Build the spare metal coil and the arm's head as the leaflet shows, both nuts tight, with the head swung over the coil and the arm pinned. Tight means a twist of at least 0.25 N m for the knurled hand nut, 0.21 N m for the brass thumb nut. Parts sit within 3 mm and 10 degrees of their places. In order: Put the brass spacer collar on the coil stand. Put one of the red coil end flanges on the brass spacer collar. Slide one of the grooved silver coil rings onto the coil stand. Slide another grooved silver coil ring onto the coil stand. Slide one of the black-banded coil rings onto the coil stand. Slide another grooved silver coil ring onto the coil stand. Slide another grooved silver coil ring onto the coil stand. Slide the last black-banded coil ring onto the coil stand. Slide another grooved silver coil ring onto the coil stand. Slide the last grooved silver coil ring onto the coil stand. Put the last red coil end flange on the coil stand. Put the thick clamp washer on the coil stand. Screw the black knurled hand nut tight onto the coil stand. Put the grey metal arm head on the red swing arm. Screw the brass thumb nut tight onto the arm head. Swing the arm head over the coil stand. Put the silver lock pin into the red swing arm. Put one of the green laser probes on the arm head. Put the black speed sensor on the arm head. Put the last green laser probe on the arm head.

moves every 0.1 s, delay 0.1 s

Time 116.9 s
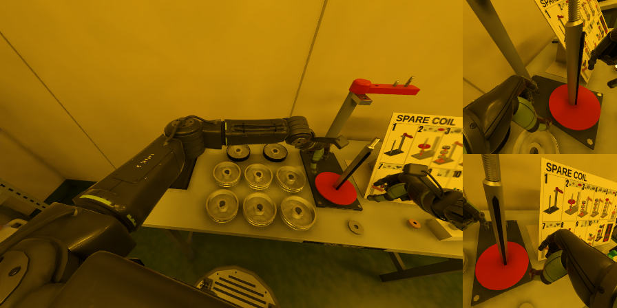C546 R616602313480592534572490569030t515516624i515577626m506543574r490541566l478540559e631556204 L576604341532592479430508429040t515492624i515416625m506456575r490460566l479461560e464562329 E517545

R543483488 L455502498493497501500
R534488490 L464517498494498501500
R523492493501500500500 L476527498496499500500e479513499
R512496496 L488526499498499500500
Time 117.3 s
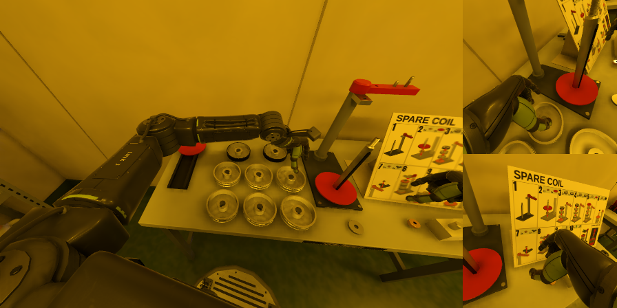C545 R633596308479592534571490569029t515516624i515577626m506543574r490541566l478540559e630552197 L560607340532590472433501426040t515492624i515416625m506456575r490460566l479461560e450566330 E517545

L496518499
L498510499
hold
hold
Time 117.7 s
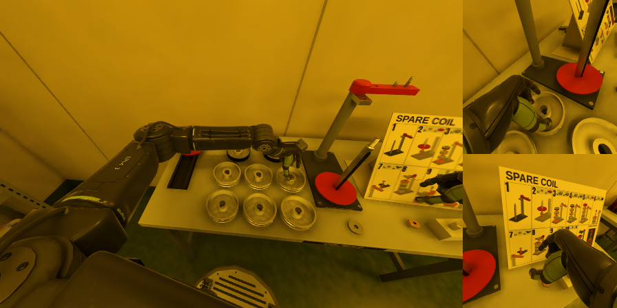C546 R635596307479591535571490569029t515516624i515577626m506543574r490541566l478540559e629552196 L558614340533590471434500425040t515491624i515416625m506456575r490460566l479461560e449569329 E517545

hold
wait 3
R497498500 L498499500
hold
hold
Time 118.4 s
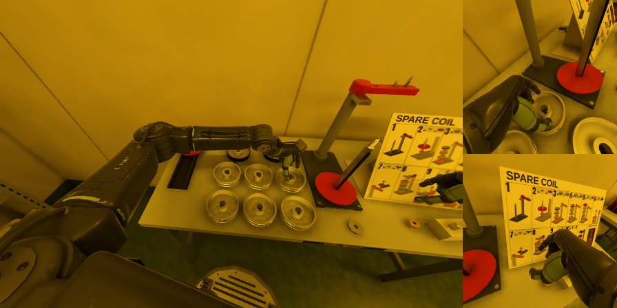C546 R635596308479591535571490569029t515516624i515577626m506543574r490541566l478540559e629552196 L558614340533590471434500425040t515491624i515416625m506456575r490460566l479461560e449569329 E517545

hold
L498507499500499500500t500494500i500505500
L498515499500498500500
L498518499500498500500i500505500
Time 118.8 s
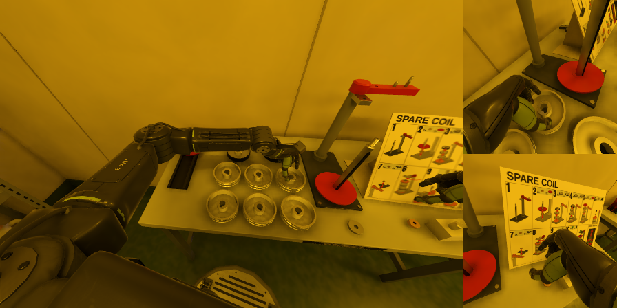C546 R635596308479591535571490569029t515516624i515577626m506543574r490541566l478540559e629552196 L557618340533590471435500424035t515488624i515419625m506456575r490460566l479461560e449571329 E517545

L499515499t500496500i500504500
L499508499500499500500
Li500503500
Lt501490499i501511498m500500497r500500498l500500498
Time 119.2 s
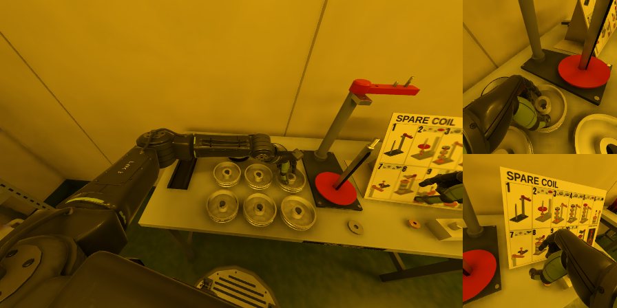C546 R635596308479591535571490569029t515516624i515577626m506543574r490541566l478540559e629552196 L557622340533590472436500423029t515484624i515423625m506456575r490460566l479461560e449574328 E517545

L499499499t500497500i500504500m500500499r500500499l500500499
Lt500498500i500503500m500500501r500500501l501500500
Lt499498501i499496501m500500502r500500501l500500501
Lm500500501
Lt500496500
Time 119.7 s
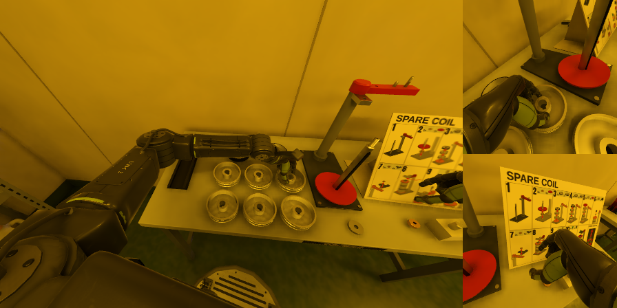C546 R635596308479591535571490569029t515516624i515577626m506543574r490541566l478540559e629552196 L557622340533590472436500423022t515480624i515428625m506456574r490460566l479461559e449574328 E517545

Lt500495500
Lt500499500i500502500
Lt501492499i501509499m500500498r500500499l501500499
Lt502486496i502516497m500500497r500500497l501500497
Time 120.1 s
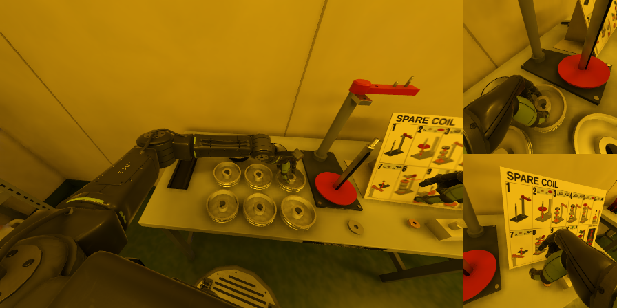C546 R635596308479591535571490569029t515516624i515577626m506543574r490541566l478540559e629552196 L557622339533590472436500423019t515476624i515427625m506456574r490460566l478461559e449574328 E517545

Lt502479494i502520495m500500497
Lm500500497r500500497
Lt502479494i503521494m500500497r500500497l501500498
Lm500500497l501499498
